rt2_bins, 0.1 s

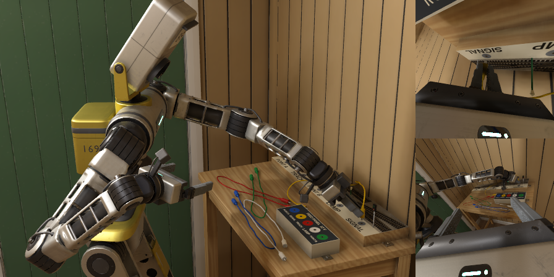R 223 -280 279, 55 82 -18, 81 -57 -14, 110. L 670 -46 73, 71 -12 -69, 17 99 0, 11. Base. Camera 393 -1587 872, -9 93 -35, 100 8 -3

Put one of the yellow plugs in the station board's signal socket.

0 128 128 128 128 128 128 0 128 128 126 128 128 128 255 128 128 128
